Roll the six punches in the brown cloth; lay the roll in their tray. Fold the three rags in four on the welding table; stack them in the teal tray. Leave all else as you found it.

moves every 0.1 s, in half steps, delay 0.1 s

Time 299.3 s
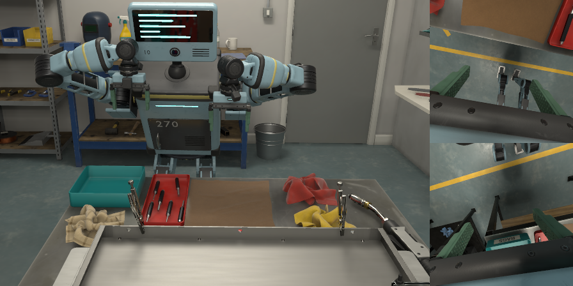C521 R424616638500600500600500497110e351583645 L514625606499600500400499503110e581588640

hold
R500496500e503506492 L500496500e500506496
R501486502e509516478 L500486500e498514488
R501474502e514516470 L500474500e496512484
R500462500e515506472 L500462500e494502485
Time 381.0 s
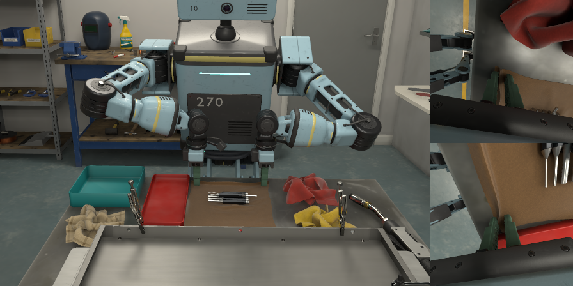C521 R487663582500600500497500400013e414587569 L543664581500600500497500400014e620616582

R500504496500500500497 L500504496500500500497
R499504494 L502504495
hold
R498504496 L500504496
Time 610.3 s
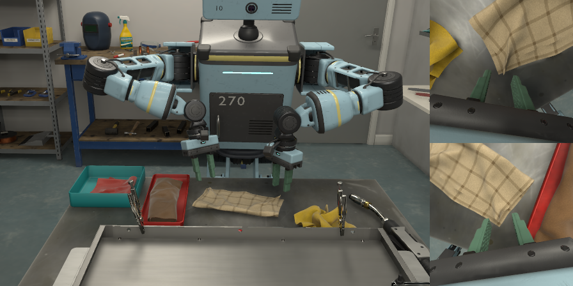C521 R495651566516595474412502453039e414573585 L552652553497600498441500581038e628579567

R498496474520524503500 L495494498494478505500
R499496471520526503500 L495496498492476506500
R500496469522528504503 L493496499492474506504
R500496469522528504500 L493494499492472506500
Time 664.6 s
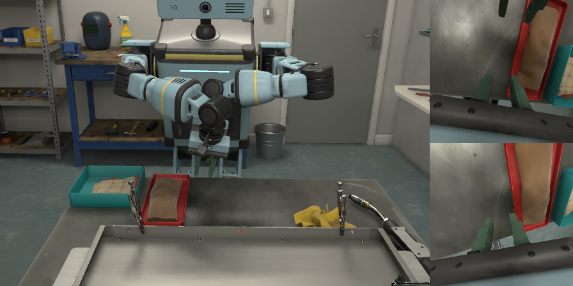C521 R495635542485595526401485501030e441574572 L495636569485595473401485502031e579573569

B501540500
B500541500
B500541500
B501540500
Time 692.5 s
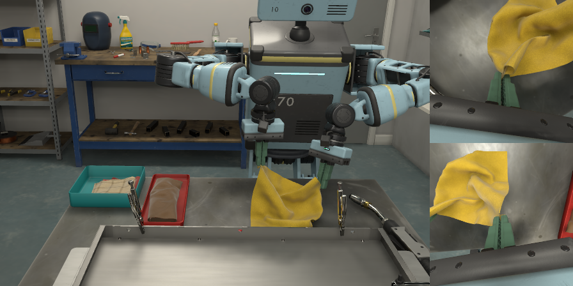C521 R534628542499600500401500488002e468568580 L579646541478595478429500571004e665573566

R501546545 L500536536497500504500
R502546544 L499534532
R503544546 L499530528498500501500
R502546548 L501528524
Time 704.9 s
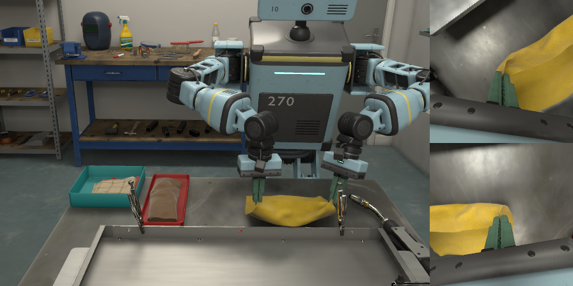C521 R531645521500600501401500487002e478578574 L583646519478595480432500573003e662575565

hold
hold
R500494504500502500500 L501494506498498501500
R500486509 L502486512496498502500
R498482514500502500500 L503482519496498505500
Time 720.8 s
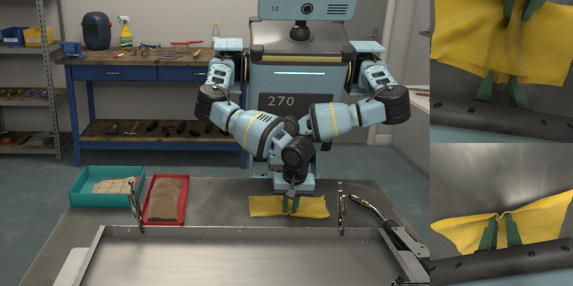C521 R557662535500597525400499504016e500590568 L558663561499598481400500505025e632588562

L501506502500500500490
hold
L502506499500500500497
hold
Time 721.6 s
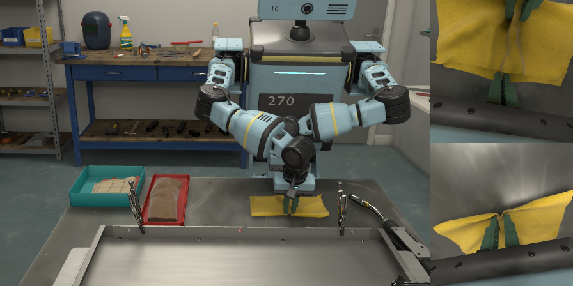C521 R557662535501597525400499504006e500590568 L558663561499598481400500506003e632588562

R497504499
hold
hold
hold
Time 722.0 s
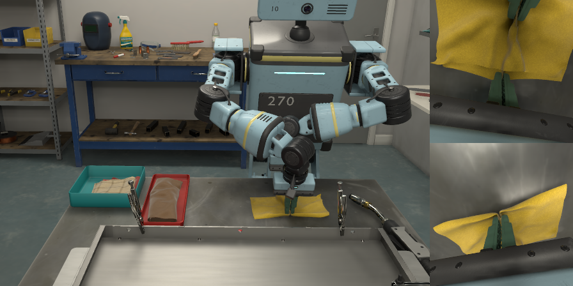C521 R557662535501597525400500504004e499590568 L558663561498598481400499506002e633588562

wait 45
R500494500 L501496502
R500484500 L501486502
R499470498 L500472500
R499460498 L500462500
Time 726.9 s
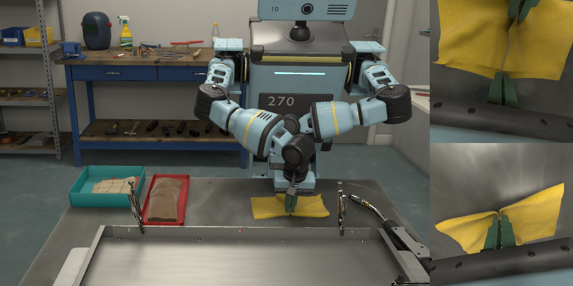C521 R557660535501597525400500504004e499589568 L558661561498598482400499506002e633587562

R500454500e495468498 L500454500
R500452500 L500452500
R500452500 L500452500e497464499
R500454500500500500500 L500454500e500466500
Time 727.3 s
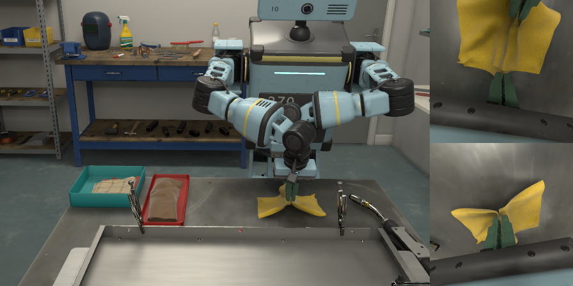C521 R556650534501597525400500504004e498583568 L558651561498598482400499506002e634582562

R498450501 L496450502
R495446503499500503500 L494448505501498502500
R491448505500498504500 L490448507
R489450506500498504500 L488448506500498504500
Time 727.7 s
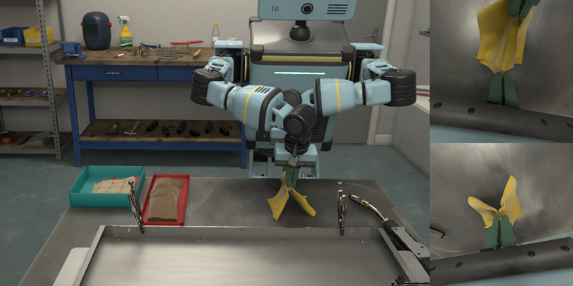C521 R556638535499597524400498504004e496577568 L557640562498598482400498505002e634575562

R487456505500498504500 L483458506500498504500
R483466506500500504500 L481466507500498504500
R474474507501500506500 L473472509501500506500
R464478509501500506500 L464478509501500506500
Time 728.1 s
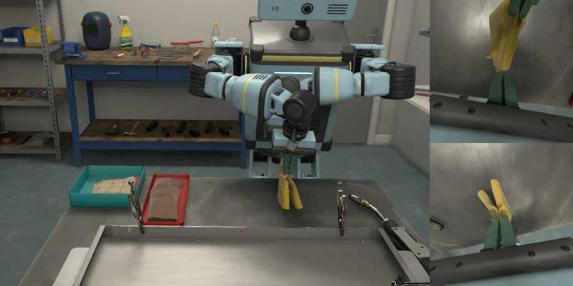C521 R552630536496597524400495503004e494572569 L553631563495598482400495504002e633571562

R456480511501500506500 L456480511501500506500
R451480510501500506500 L450482512501500506500
R451484510501500506500 L450484512499500507500
R453488509500500504500 L454488510
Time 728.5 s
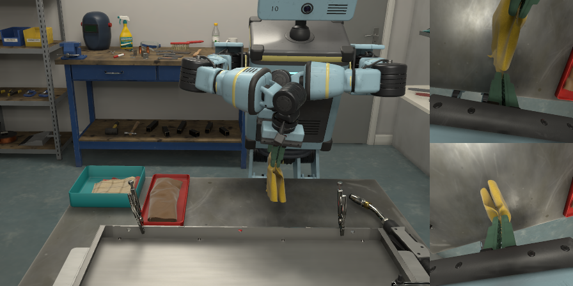C521 R543625539491596525400490502004e488569571 L544627566490598482401491504002e627569563

R461490507500500504500 L463492508500500504500
R471494506 L472494508
R486498503 L487498505
hold
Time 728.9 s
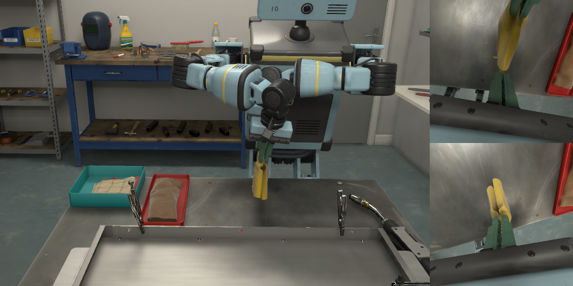C521 R536624541489596525401488502004e482567573 L537625568488598482401488504002e620569564

L500500500
R502500499
hold
hold
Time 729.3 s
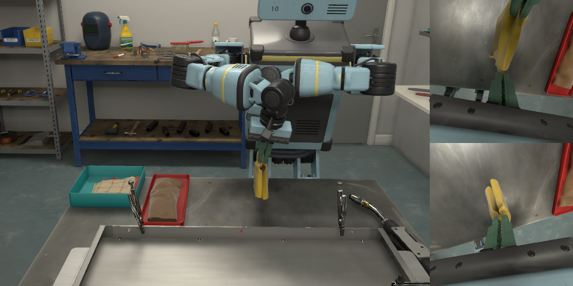C521 R535624541489596525401488502004e481567573 L536625567488598482401488504002e620569564

hold
hold
hold
hold
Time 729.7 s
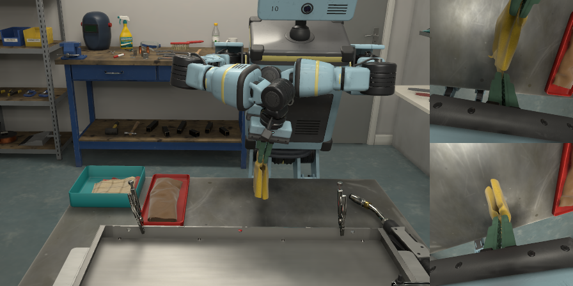C521 R535624540489596525401488502004e481567573 L536625567488598482401488504002e620569564

hold
R503508501500500504500 L503508501500500504500
R507516501499500507500 L508516503500500509500
R514526502498500510500 L513526503501500511500
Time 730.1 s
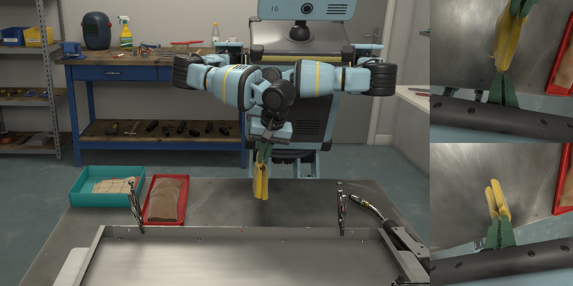C521 R536625541487596525401486502004e482567573 L537626568486597482401486504002e620569564

R517530502499500512500 L517530502502500512500
R520534503500500513500 L520534503500500513500
R522532502500500513500 L522532502500500513500
R524532503500500513500 L524532503500500513500
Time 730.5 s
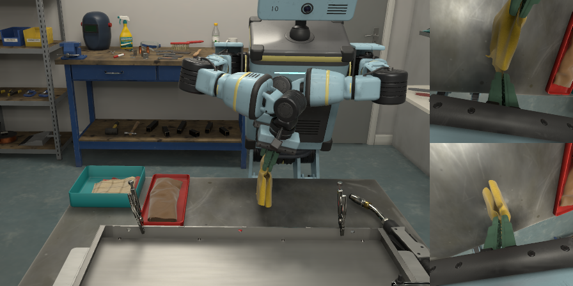C521 R540632541477594525403476502004e490570570 L541634568476595483403476504002e630576562

R526528502500500513500 L528530501500502513500
R530528502499500512500 L530528502502500512500
R533526503499500512500 L534526500501500511500
R535526502499498512500 L537526501501500511500
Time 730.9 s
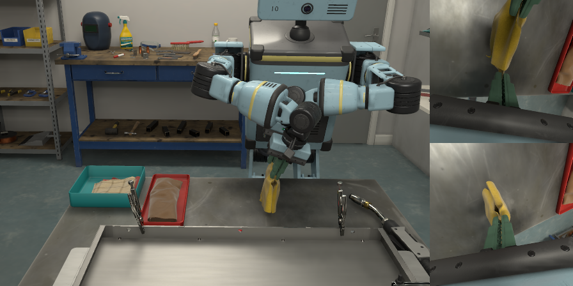C521 R546638542470592526405468503004e497573568 L547639568468593483405468503002e638580562

R538526500499498512500 L538526503501500511500
R539526502498500510500 L538528503501500511500
R538526503498500510500 L537528501501500511500
R535528502500500509500 L537530501501500511500
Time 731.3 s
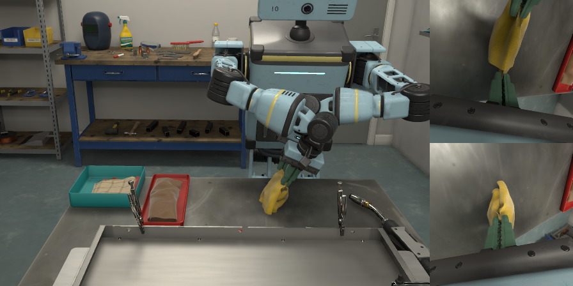C521 R554643542463589525408461502004e509576567 L555645569461591484408461503002e650586563

R535530502501500511500 L535530502500500509500
R535530502500500509500 L535528502498500510500e549518517
R535528502500500509500 L535528502500500509500
R530526502499500507500 L532526501500500509500
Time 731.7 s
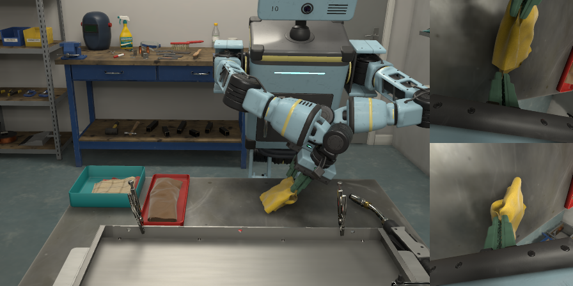C521 R562650542455586526412453502004e525582568 L563652569454587483412453503002e665592567

R530526502499498507500 L530526502502502508500
R530524502499500507500 L530524500501500506500
R529522503499500507500 L528522501501500506500
R523516501 L523518501498500505500
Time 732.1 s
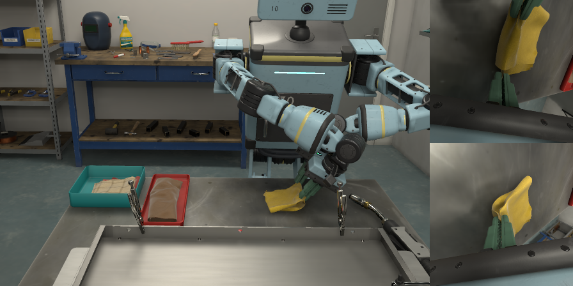C521 R568655543451583526414449502004e533586570 L569657569450585484414450503002e671595570

R516512501499500503500 L516514501499500503500
R509506500 L507508501501500502500
hold
hold
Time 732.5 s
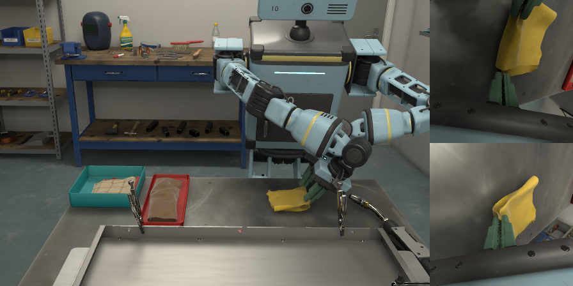C521 R571657543450582526415448502004e539589572 L572659569448584484415447503002e676597573

hold
L500500500500500500510
R500502500500500500505 L502500499500500500507
L502500499499500498500
R500500500499500498508 L502498499499500498507
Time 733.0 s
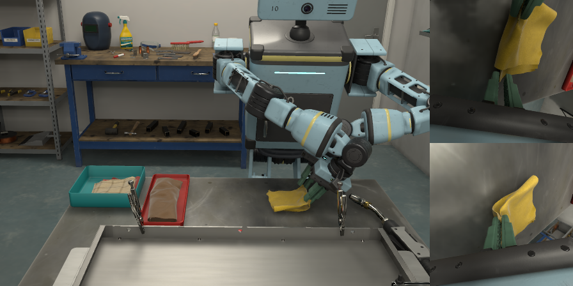C521 R571657543450583526415448502008e539589572 L572659569448584484415448503008e676597573

R502498499 L500498500499500498500
R502498499500500496507 L500500500500500496513
R503500501 L503500501500500496500
R503498501501500493509 L504498500499500494509
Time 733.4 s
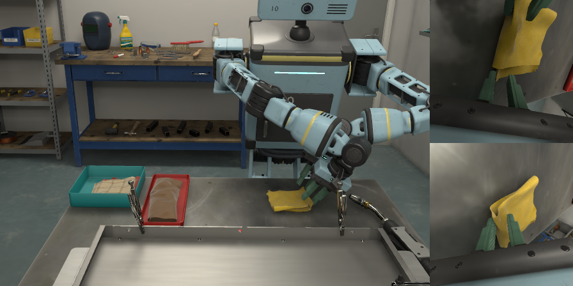C521 R571657543451583526414449502023e539589572 L572659569450585484414449504022e676597573

R507492501499500485500 L507490501500500487500
R508484498500500478506 L509482500500500478507
R509478500500500470500 L508476498500500470500
R509474500500500466503 L508474498500500466503
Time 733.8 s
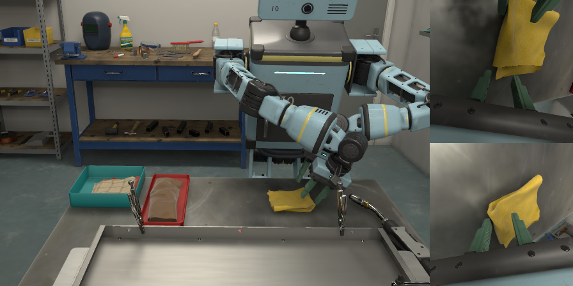C521 R573655543460588525409458502037e533586570 L574657569458589483409458504038e672593570

R507474501500500466500 L504474495499500467500
R503476501500500470500 L502476495498498470500
R501482502501500477500e450486494 L501482493499498476500e451462483
R499488503501500484500 L499486494500500482500
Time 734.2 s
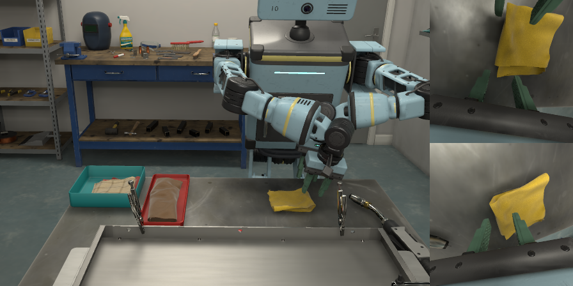C521 R574650543482595525402481502040e519583567 L575652568480596482402481504041e661584565

R498494501500500491500
hold
hold
hold
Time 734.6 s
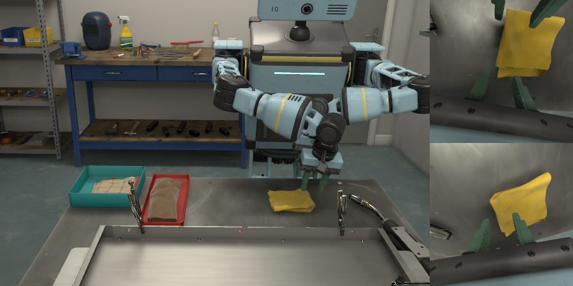C521 R573648543490596525401489502040e514581567 L574650568488598482401488504041e656580563

R499506498 L499506494497500499500
R498514496 L497510486493500499500
R495520496503502501500 L495516482491498500500
R495522494 L494520480491498500500
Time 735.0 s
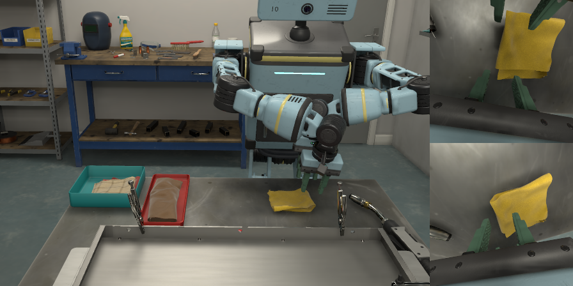C521 R573649543489596525401489502040e514582567 L574651566488597480401489504041e655581563

R495522496502500499500 L495522482491500500500
R498522496 L497520486494500501500
R498522496 L499520494
R499522498 L499520498
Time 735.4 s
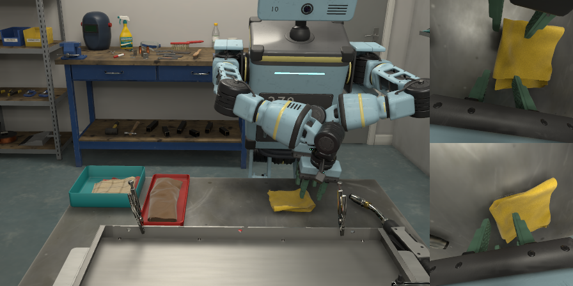C521 R573654542490596526401489503040e515585567 L573655562488596474401489504041e654583563

R500522500 L500520500
R500522500 L500520500
R500520500 L500520500
R500516500 L500518500
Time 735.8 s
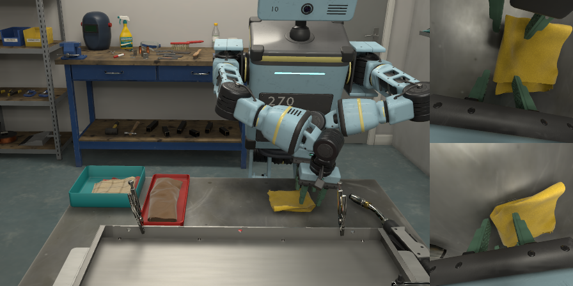C521 R573659542490596526401489502040e516588567 L573660562488596474401489504041e653586563

R500514500 L500514500
R500510500 L500510500
hold
L500504500
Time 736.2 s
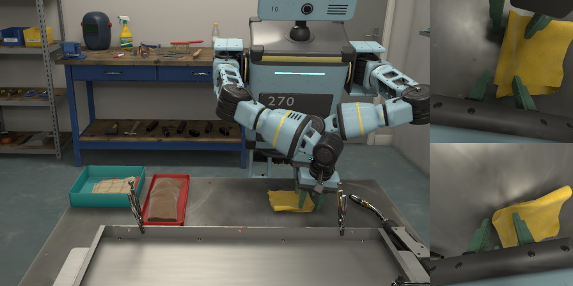C521 R572662541490596526401489503040e516590567 L573663562488596474401489504041e653588563

hold
hold
R498502501501500502497 L497504499500500500496
R496502502501500502491 L496504500500500500490
R496502500
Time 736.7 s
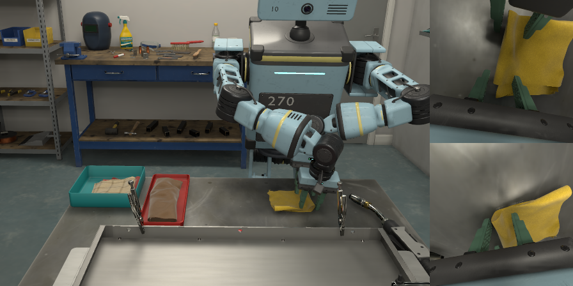C521 R572662542489596526401488503031e516590567 L573663562489596473401490504035e652588563

R493502499500500500495 L493502499499500503495
L490502498
R493502499500500500495 L490502498501500502494
R493500499
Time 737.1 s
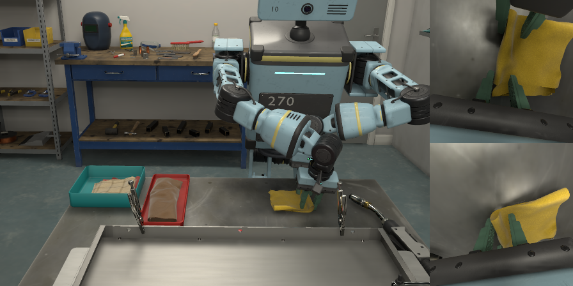C521 R571662542490596526401489503022e515590567 L572663562488596473401489504022e652588563

R493500499500500500494 L496502500500500500495
R496500500 L494502501
R496500500500500500495 L494502501500500500494
R496500500 L496502500
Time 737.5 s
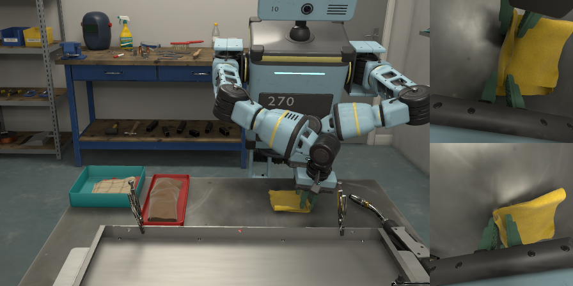C521 R570662542490596526401489503012e514589567 L571663562488596473401489504012e650588563

R496502500500500500496 L497504499500500500496
R496502500 L496504500
R495502498 L496504500500500500495
R493502499 L496504500500500500495
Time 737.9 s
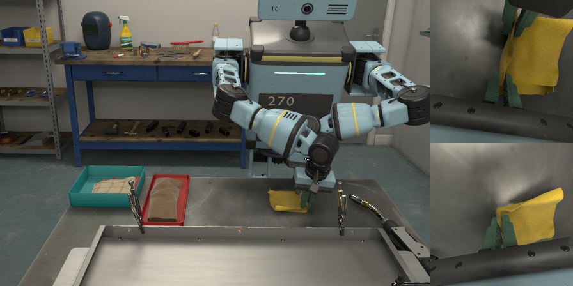C521 R569662542490596526401489503007e513589567 L570663562488596473401488504007e650588563

L497504499
hold
R497502499
hold
hold
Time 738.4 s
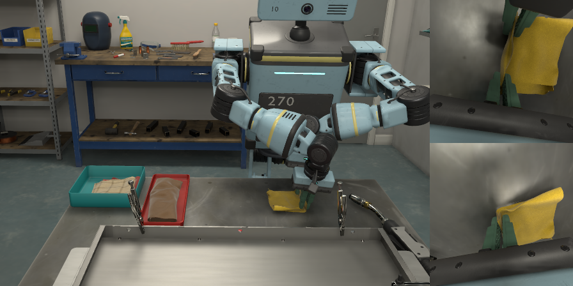C521 R569662542490596526401489503007e512589567 L569663562488596473401488504007e649589563

hold
R497494499 L497494499
R495482498 L496484500
R493470499 L493470499
R491462500502500499495 L491462500501500497500
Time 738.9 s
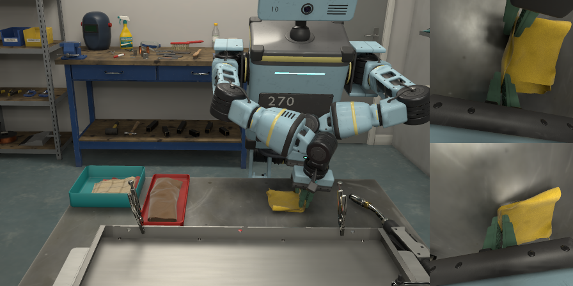C521 R568660542490596526401489503006e511588567 L569661562488596473401488504005e649588563

R488456499 L489456501
R487456500 L487456500
R487456500499500498500 L485454501500500500490
R484456499 L485454501499500498500
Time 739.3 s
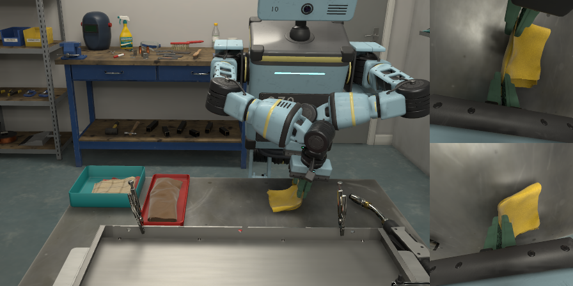C521 R566651542490596527401489503004e507583567 L566652562489596473401489504005e647582562

R481452498501500497500 L480452501
R479452499 L478452500501498497500
R477452499 L476452501
R475454499500498500500 L474454502
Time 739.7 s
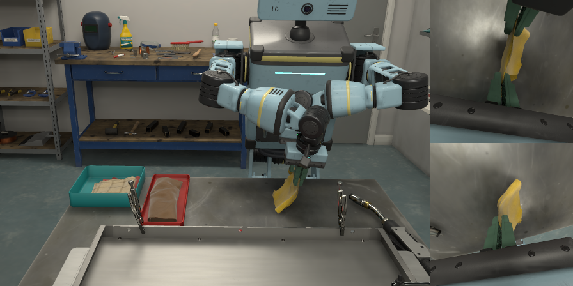C521 R562641542492596527400491502004e502578567 L562642563490596473400491503005e643576562

R475454499 L474456502499500498500
R475456499 L474458502
R470458500 L470456502
R468458499 L467458501e471470504
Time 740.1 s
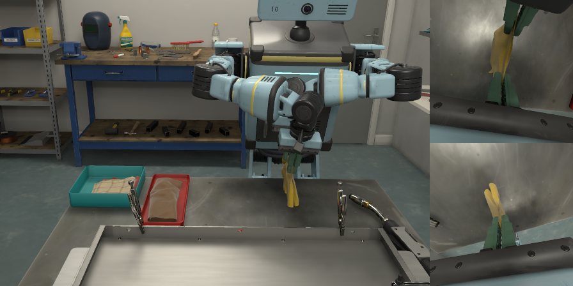C521 R556631542492596526400491501004e497573568 L557632563491596473400492503004e637571562

R468458499 L467458501500498500500
R468458499 L468460503
R470462498500498500500 L470464502
R471468497 L473468500
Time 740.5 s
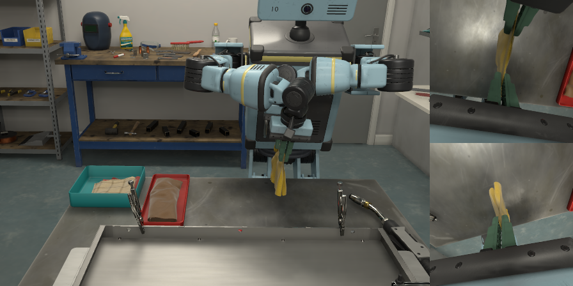C521 R550622542492596526400491501004e490568570 L550623563492596473400492502004e630565563

R478478498 L479476502
R486484498 L484484504
R492490497 L492492502
hold
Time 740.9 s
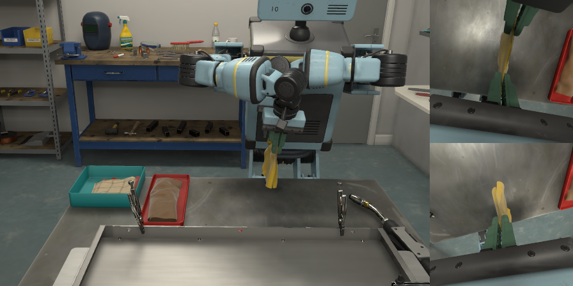C521 R545617542492596526400491500004e487565572 L545617563492596473400492502004e626563564

hold
hold
hold
hold
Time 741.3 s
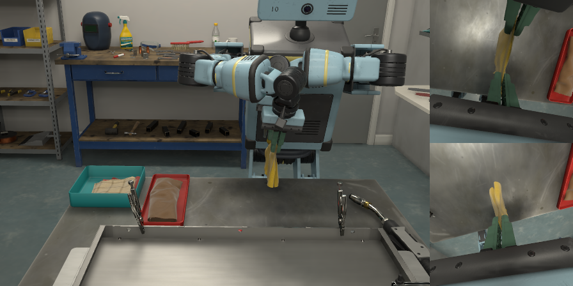C521 R544616542492596527400491500004e486565572 L545617563492596473400492502004e626562564

hold
hold
hold
B500499500
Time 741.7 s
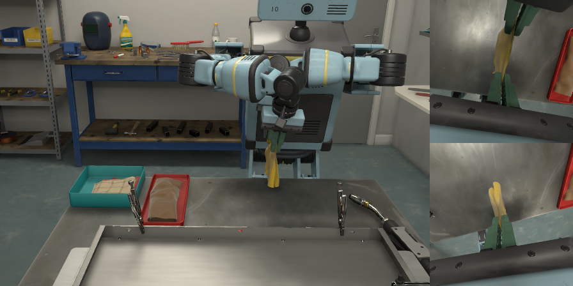C521 R544616542492596527400491500004e486565572 L545617563492596473400492502004e626562564

B500495500
B499491500
B499488500
B499484500
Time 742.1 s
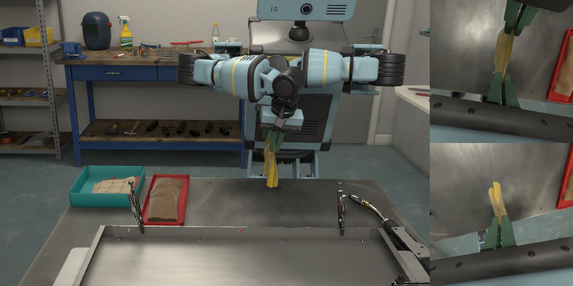C521 R543616542492596527400491500004e485565572 L543617563491596473400492502004e624562564

B499481500
B498478500
B498475500
B498472501
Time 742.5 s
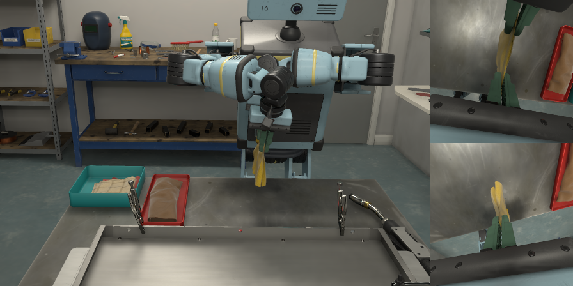C521 R535616543492596527400491500004e477565573 L535617564491596473400492502004e616562565

B498470501
B497468500
B497466500
B497464500
